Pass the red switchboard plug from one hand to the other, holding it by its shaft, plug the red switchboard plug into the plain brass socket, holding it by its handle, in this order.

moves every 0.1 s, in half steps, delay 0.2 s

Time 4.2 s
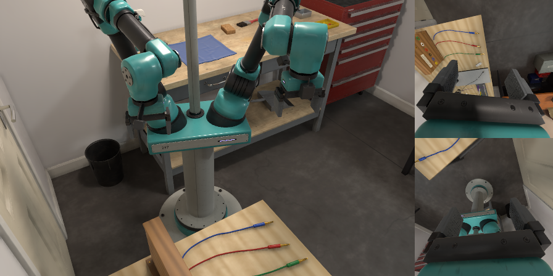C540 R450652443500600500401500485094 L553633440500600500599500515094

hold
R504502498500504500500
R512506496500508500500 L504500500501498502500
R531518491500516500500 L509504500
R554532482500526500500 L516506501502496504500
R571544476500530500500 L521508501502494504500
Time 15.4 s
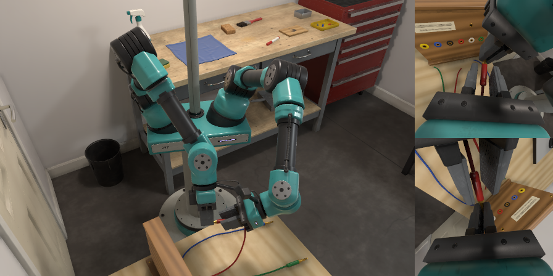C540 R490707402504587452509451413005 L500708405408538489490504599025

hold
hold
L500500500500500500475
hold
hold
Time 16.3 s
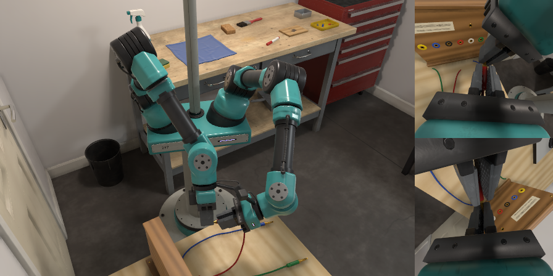C540 R490707402504587452509451413005 L499708405408538489490504599011

hold
R500500500500500500516
hold
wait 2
R499496503500500500511
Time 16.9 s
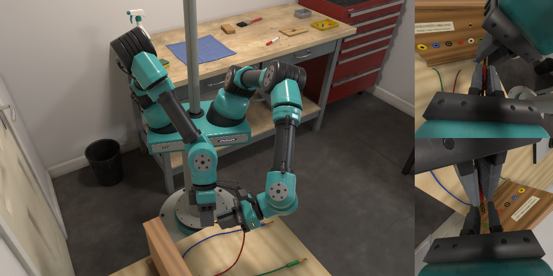C540 R490707402504587452509451413021 L499708405408538489490504599011

R500490504
R496474515500500500513
R491450527
R479432533 L497500499500498500500
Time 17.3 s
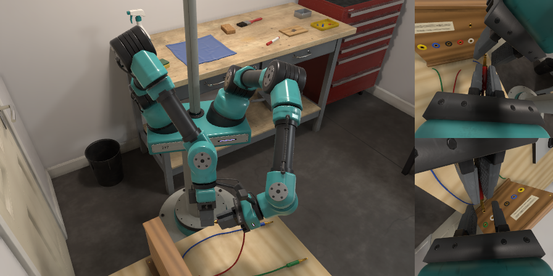C540 R490705404504587452509451413040 L499708405408538489490504599011

R461428533 L494500496500494500500
R445428529 L478502491500486500500
R438432524 L459504485503478501500
R433436522 L443506479503472501500
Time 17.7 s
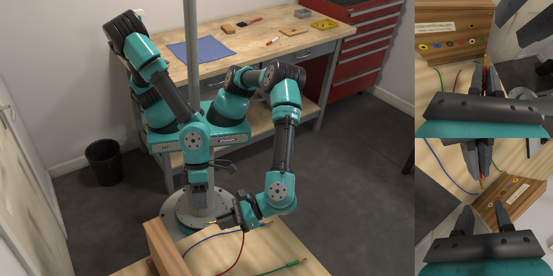C540 R480688411504587451509451413042 L496708403409538483483504598011

R435442521 L436506474503470501500
R444450517 L436506474503470501500
R462466510 L441506476503470501500
R479482506 L453504481501474502500
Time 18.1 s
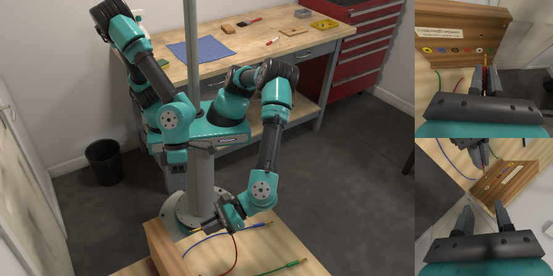C540 R469677415504587452509451413042 L484709398414537467464501593011

R492494502 L471502487500482500500
R498498501 L488502495500490500500
hold
L500500500500498500500
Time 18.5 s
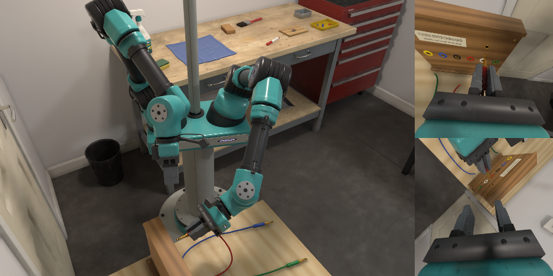C540 R466674416504587452509452413042 L477710395419538455451501587011

hold
hold
hold
L492500497
L485500496
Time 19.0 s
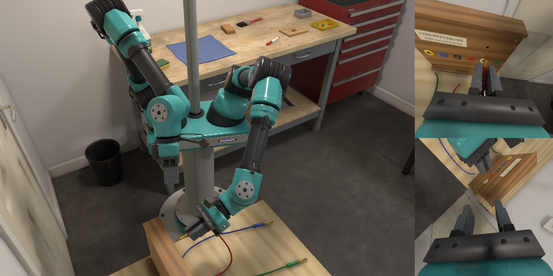C540 R466674416504587452509452413042 L477710395420538454451501587011

L479500495
L479500490
L481500489
L485500492
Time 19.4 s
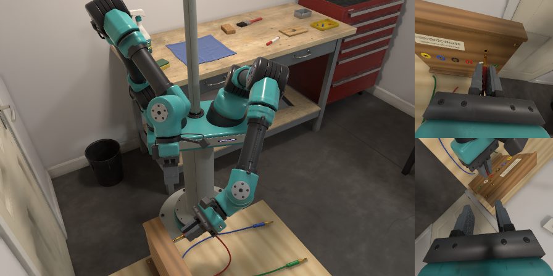C540 R466674416504587452509452413042 L473710394419538454451501587011

L485500492
L484498490
L484498490
L481498489
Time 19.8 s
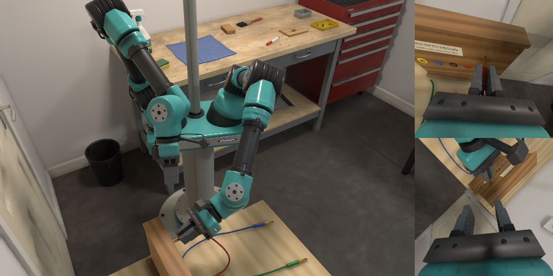C540 R466674416504587452509452413042 L470710392420538454451501587011

L478500487
L479500488
L478500487
R500500500 L477498485
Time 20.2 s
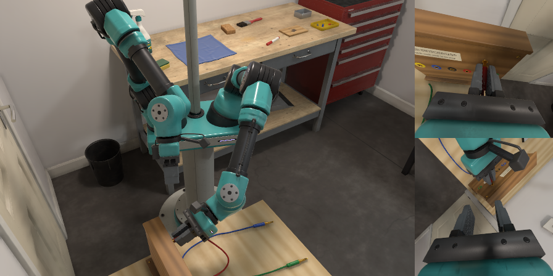C540 R466674416504587452509452413042 L467710390419538454451501587011

L483498488
L487498493
L494498496
L502498499
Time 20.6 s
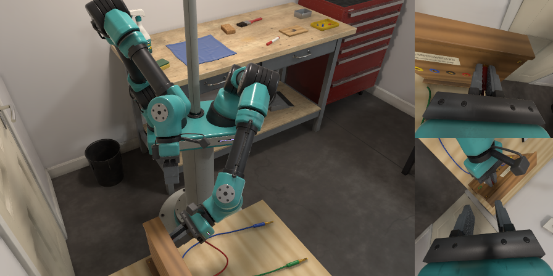C540 R466674416504587452509452413042 L466710390419538454451500587011

L503498501
hold
R500500500 L501498502
hold
L501498502501500502515
hold
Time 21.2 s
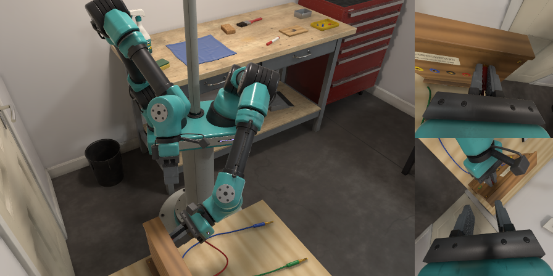C540 R466674416504587452509452413042 L466710390420538454450501587011

hold
hold
L502500499500500500513
L506496504
